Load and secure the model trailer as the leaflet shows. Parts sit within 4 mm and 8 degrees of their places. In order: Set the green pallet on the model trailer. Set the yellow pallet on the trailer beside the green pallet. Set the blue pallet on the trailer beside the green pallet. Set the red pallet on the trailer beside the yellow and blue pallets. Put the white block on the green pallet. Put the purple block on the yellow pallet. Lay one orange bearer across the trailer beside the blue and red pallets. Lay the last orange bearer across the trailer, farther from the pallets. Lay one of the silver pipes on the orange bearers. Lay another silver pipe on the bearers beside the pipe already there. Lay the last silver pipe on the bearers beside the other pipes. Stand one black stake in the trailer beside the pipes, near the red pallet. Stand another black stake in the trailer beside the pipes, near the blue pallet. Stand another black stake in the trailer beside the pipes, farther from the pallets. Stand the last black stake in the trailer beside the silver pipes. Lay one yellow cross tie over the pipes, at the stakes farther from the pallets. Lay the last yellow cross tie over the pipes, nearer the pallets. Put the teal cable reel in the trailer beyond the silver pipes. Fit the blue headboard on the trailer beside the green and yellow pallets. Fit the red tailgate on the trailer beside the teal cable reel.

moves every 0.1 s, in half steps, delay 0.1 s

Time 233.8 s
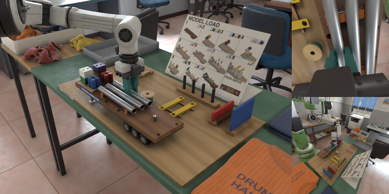C531 R483626474500600500423500436022e404555496

hold
hold
R498488499
R498468499
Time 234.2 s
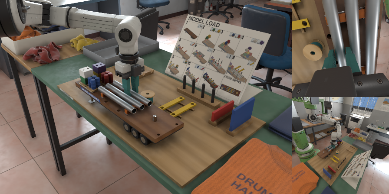C531 R483625474500600500423500436026e404555496

R506446500e505466509
R516430502e517454511
R536428508500502500504
R561440514
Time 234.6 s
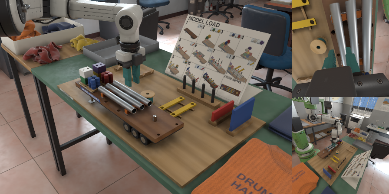C531 R486612475500600500423500436026e407547498

R582462520
R594480523
R599498522
R601508523
